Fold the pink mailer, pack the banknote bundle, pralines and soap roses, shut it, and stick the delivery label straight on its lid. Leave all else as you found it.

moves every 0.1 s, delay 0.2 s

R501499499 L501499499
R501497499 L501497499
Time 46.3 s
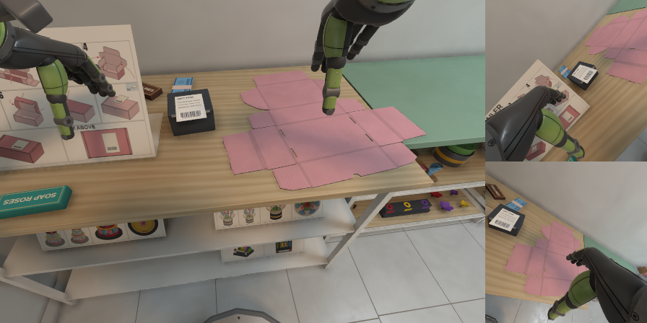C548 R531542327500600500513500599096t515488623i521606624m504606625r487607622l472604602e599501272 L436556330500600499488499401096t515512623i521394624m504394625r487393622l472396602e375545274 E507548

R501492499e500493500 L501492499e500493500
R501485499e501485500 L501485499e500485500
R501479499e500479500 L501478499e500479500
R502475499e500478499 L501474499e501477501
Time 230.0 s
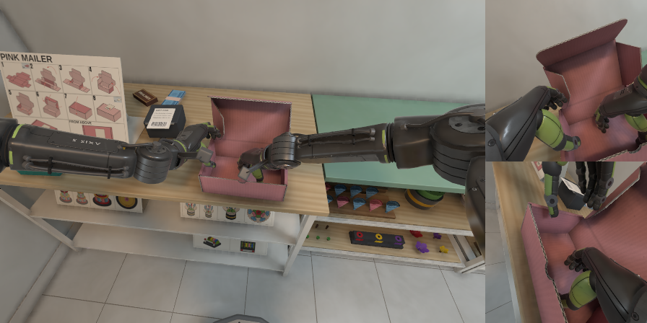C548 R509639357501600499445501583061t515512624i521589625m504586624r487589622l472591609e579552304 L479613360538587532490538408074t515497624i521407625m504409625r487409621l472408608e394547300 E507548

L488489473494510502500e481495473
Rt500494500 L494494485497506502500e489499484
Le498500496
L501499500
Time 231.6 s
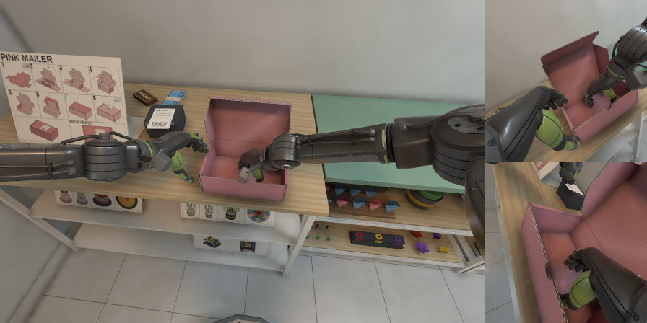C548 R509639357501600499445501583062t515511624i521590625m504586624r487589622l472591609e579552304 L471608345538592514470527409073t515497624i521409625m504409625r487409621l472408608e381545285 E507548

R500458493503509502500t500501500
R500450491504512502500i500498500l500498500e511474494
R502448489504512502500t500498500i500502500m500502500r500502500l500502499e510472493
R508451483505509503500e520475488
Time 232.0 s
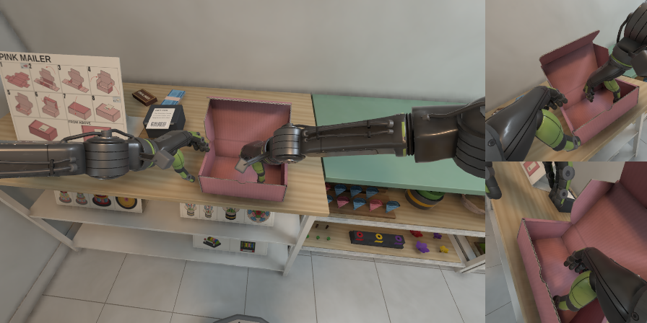C548 R509627353500600501453499588064t515507624i521586626m504586625r487587622l472589609e583547301 L472608345537592513469526408073t515497624i521409625m504409625r487409621l472408608e382544285 E507548

R515455477507506505500i500503500l500501500e528479483
R521458473508504506500r500501500
R523459470508503506500
R523460469508502506500l500501500
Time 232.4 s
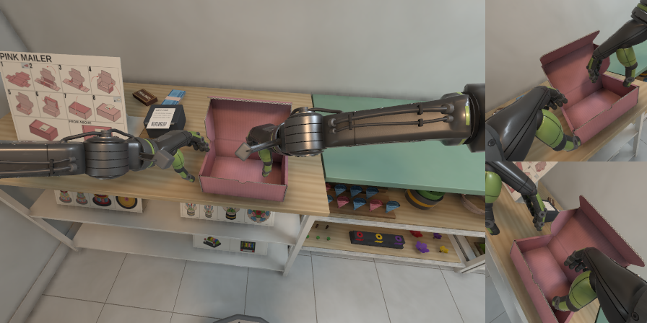C548 R513606346494599511465488593068t515506624i521588626m504588625r487589622l472590609e592536296 L472608345537592513469526408073t515497624i521409625m504409625r487409621l472408608e382544285 E507548

R523460471508502505500e533487469
R527461479506505504500e528485468
R531462488504508502500e524486469
R535462497502511500500e519485471
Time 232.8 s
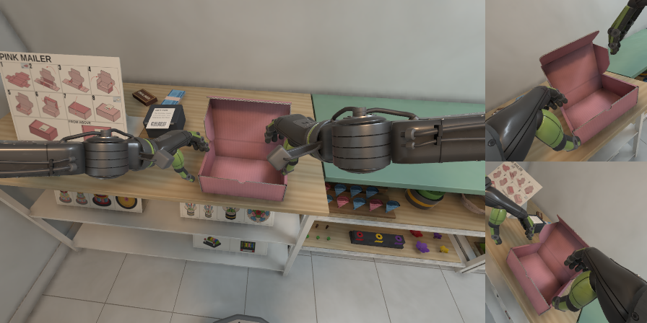C548 R522588335487596524471473592068t515505624i521589625m504588625r487589622l472591609e607530284 L472608345537592513469526408073t515497624i521409625m504409625r487409621l472408608e381544285 E507548

R538464504501513499500e515485473
R539465507501514499500e512487475
R538465507501515499500e510489477
R539465506502514499500e508491478
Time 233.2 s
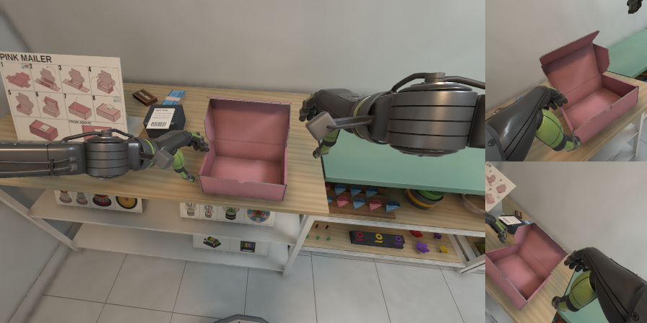C548 R538572335491595530487469594068t515505624i521589625m504588625r487589622l473591609e616524271 L472608345537592513469526408073t515497624i521409625m504409625r487409621l472408608e381544285 E507548

R541469504503513498500
R546478498505512498500
R549487493507511497500
R551492490509510496500
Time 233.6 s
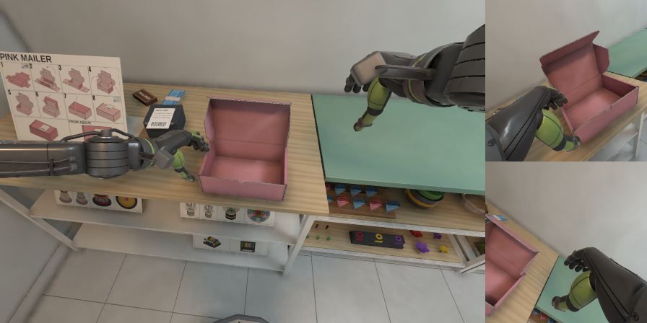C548 R556558338499594534506466594068t515505624i521589625m504588625r487589622l473591609e621521260 L472608345537592513469526408073t515497624i521409625m504409625r487409621l472408608e382544285 E507548

R551495489510509497500e519525463
R551497488510509497500e517528461
R548497488510508496500e514530462
R541497490508507496500
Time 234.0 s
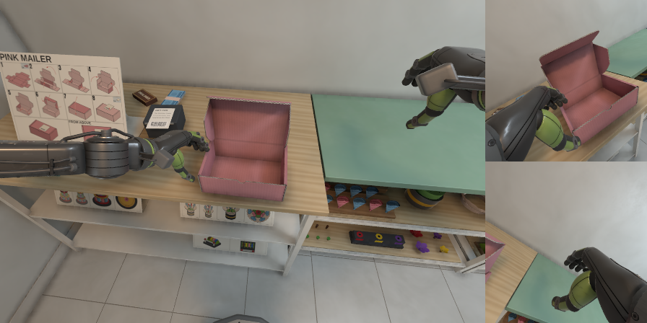C548 R578555334508588546518453586068t515505624i521589625m504588625r487589622l473591609e630530246 L472608345537592513469526408073t515497624i521409625m504409625r487409621l472408608e381544285 E507548

R532497493506506498500
R517498496503503499500
R505499498501501499500
hold
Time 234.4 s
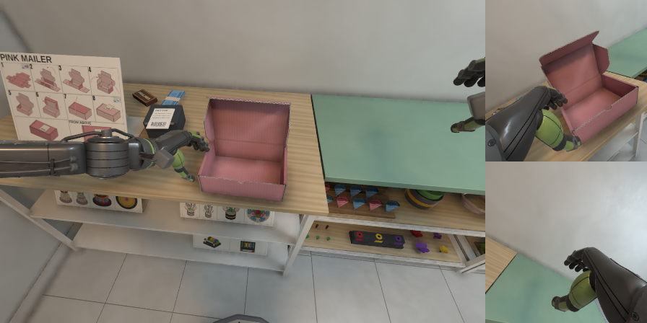C548 R595554331516582554524443579068t515505624i521589625m504588625r487589622l473591609e634542232 L472608345537592513469526408073t515497624i521409625m504409625r487409621l472408608e381544286 E507548

hold
hold
hold
R500498498 L499498498
hold
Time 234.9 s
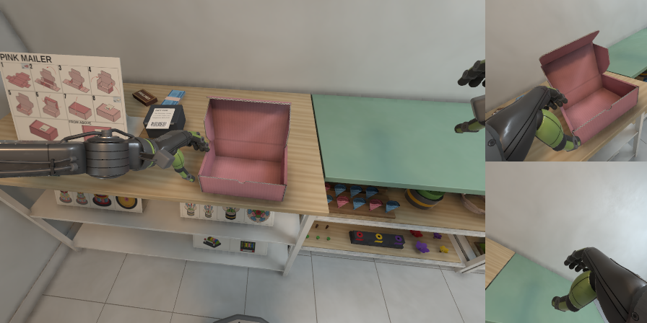C548 R595554331517582554524443579068t515505624i521589625m504588625r487589622l473591609e634543231 L472608345537592513469526408073t515497624i521409625m504409625r487409621l472408608e381544286 E507548

hold
hold
B501501502
B503502507
B507504514
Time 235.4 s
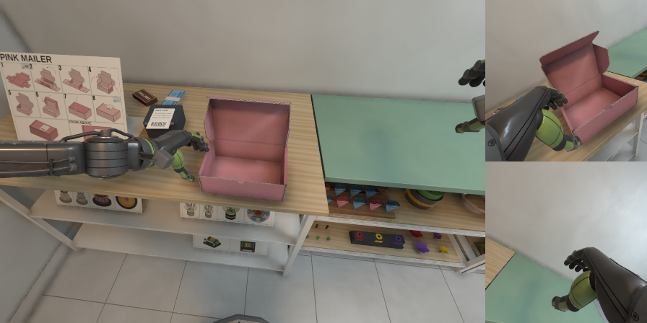C548 R595554331517582554524443579068t515505624i521589625m504588625r487589622l473591609e634543230 L472608345537592513469526408073t515497624i521409625m504409625r487409621l472408608e381544286 E507548

B511507522
B514510529
B517513536
B521515543
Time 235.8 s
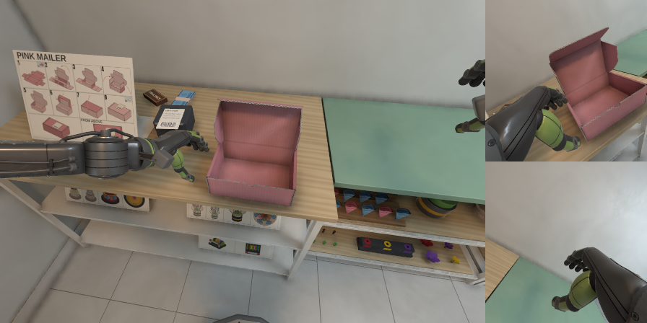C548 R595554331517582555524443578068t515505624i521589625m504588625r487589622l473591609e634543229 L471607345537592514469526408073t515497624i521409625m504409625r487409621l472408608e382544287 E507548

B524517550
B526519556
B529522561
B531523566
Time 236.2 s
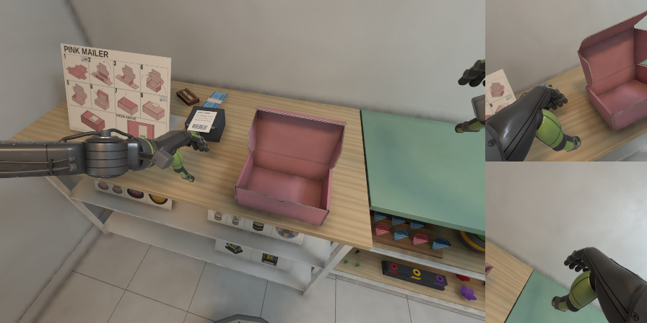C548 R595554331517582554524443579068t515505624i521589625m504588625r487589622l473591609e635543226 L471608345537592513469526408073t515497624i521409625m504409625r487409621l472408608e383544287 E507548

B533525571
B534526574
B536528577
B537529580
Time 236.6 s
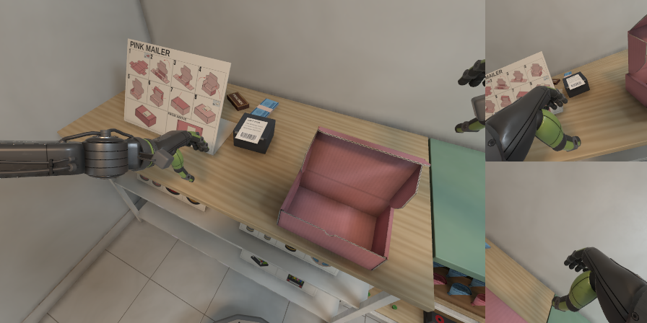C548 R595554331517582554524443579068t515505624i521589625m504588625r487589622l473591609e635543225 L471608345537592513469526408073t515497624i521409625m504409625r487409621l472408608e383544287 E507548

B538529582
B538530583
B539530584
B539530583
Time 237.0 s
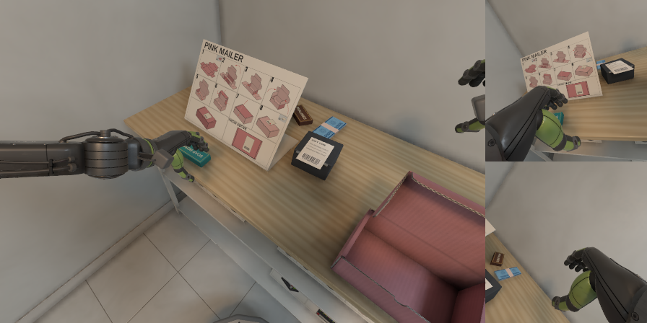C548 R595554331517582554524443579068t515505624i521589625m504588625r487589622l473591609e635543224 L471608345537592513469526408073t515497624i521409625m504409625r487409621l472408608e384544286 E507548

L499499499 B538529582
B537529580
B536528578
B535527575
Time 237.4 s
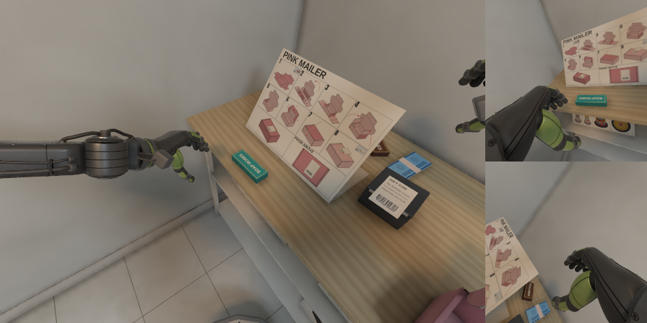C548 R595554330517582554524443579068t515505624i521589625m504588625r487589622l473591609e635543223 L472608345537592513469526408073t515497624i521409625m504409625r487409621l472408608e384544286 E507548

B533525572
B531524568
B529522562
B527520557
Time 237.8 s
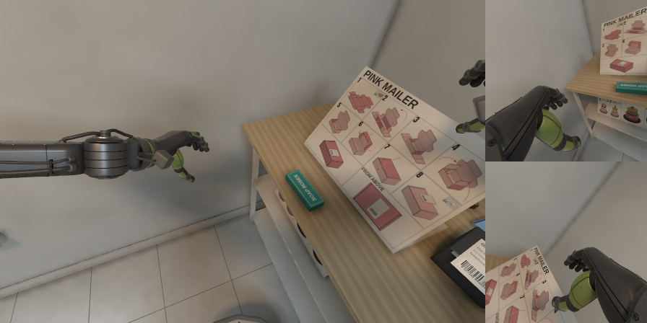C548 R595554330517582554524443579068t515505624i521589625m504588625r487589622l473591609e635543224 L472608345537592513469526408073t515497624i521409625m504409625r487409621l472408608e384544286 E507548

B525518551
R500499498 B522515545
B518513538
B515511532
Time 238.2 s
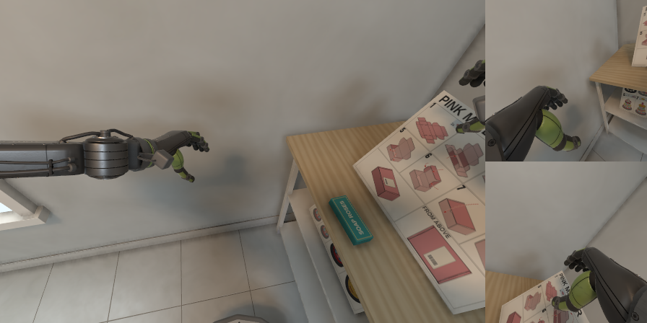C548 R595554330517582554524443579068t515505624i521589625m504588625r487589622l473591609e635543226 L472608345537592513469526408073t515497624i521409625m504409625r487409621l472408608e383544286 E507548

B511508525
B508505517
B505503509
hold
